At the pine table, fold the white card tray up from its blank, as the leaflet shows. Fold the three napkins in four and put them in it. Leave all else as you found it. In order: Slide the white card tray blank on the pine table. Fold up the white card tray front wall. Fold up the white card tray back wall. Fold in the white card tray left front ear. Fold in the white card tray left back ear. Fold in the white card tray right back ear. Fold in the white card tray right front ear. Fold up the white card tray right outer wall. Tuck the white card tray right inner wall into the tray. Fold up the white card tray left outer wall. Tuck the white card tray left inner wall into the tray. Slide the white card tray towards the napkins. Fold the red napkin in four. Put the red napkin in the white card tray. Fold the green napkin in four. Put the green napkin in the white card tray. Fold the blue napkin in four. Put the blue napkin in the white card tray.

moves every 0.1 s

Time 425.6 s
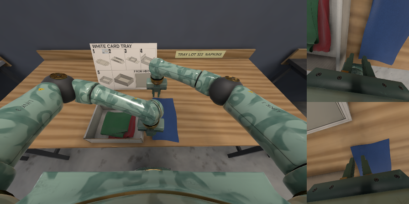C554 R508628355500600501600500500024e560562307 L500631297500600500600500492029e431559307 E500554

R535481495 L503492508500510500500
R536481494500500500504 L503492507500511500504
R537481494 L504492507500511500500
R538481494499500500506 L504492508500511500504
R539483491499500500500 L503492509500512500500
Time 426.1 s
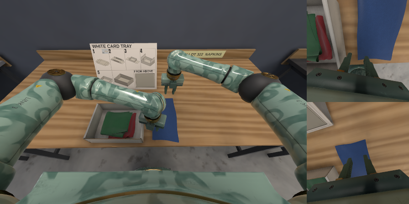C554 R528618352500600500600500500034e582558306 L502627302500600500596500471037e431557308 E500554

R539485488500500500505 L503492508500512500504
R539487485 L503492508500512500500
R539488483499500499506 L504492508500511500504e501500500
R537489482 L503492508500511500500
R536490482500500500505 L503493508500511500503
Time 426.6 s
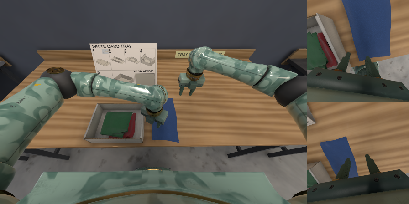C554 R549612344500600501600500500050e603553298 L504623307500600500587500450048e432556308 E500554

R535491483500500500500 L503493507500511500500
R535491483499500500505 L503493507501510500504
R533491484 L503493508501510500500
R532491484500500499505 L503493507500510500503
R531491485500500499500 L502493506500509500500
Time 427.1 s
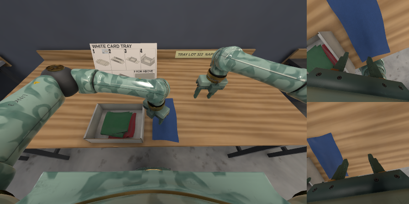C554 R566607336500600501600500500060e619550286 L506619310500600500576500435055e434554309 E500554

R528492486 L502494506500508500500
R517495491 L502496504500505500500
hold
R500500500
L499500499
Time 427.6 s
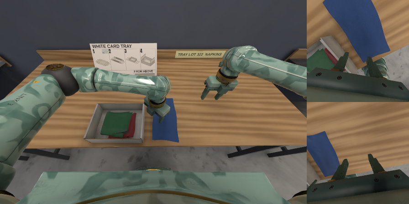C554 R574605332500600500600500500060e625548280 L506618312500600500571500430055e435553309 E500554

L500500499500501500500
L503503503500506500500
L506506506500511500503
L507508507500513500500
L508508508500513499503
